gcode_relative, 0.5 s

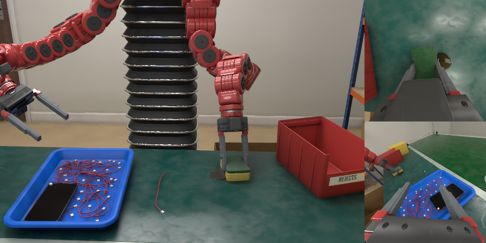R 688 -197 176, 34 84 -43, 82 -49 -30, 80. L 590 276 21, 46 7 -89, 16 -99 0, 50. Camera 1528 174 524, -93 -5 -37, -5 100 0

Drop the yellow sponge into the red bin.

T1 G91 G1 X-0.1 Y0.6 Z0.1
T2 G91 G1 X10.2 Y-58.5 Z0.2 A0.0 B0.0 C0.0 S48.1
